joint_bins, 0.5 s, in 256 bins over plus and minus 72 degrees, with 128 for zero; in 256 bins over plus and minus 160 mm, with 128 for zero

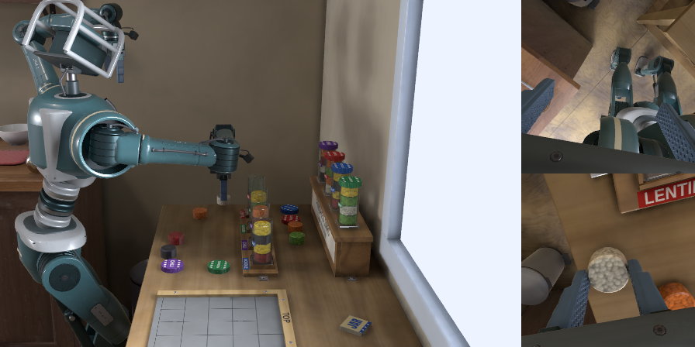R joints 82 23 -88 88 -98 88 -87, 485 -65 52, 0 1 -100, -47 -88 -1, 42. L joints 13 135 32 115 -28 102 -139, 241 258 414, 0 0 -100, 0 -100 0, 110. Torso joints 400. Base. Camera -446 -1796 761, 50 81 -31, 85 -52 2

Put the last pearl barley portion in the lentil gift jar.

145 134 139 126 143 146 120 94 128 128 128 128 128 128 128 255 128 128 128 128
